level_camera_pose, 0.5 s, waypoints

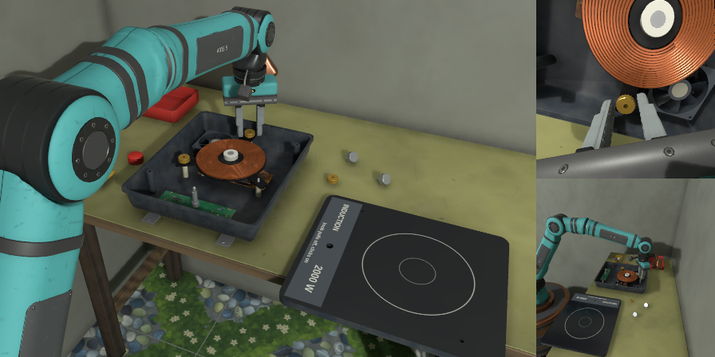R -32 584 970, 0 100 0, -99 0 -15, 31. Base. Camera 639, 1 59 80, 100 -1 0
R492646492500600500401500485031 B500500500

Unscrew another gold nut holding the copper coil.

R492646493500600500449500586031
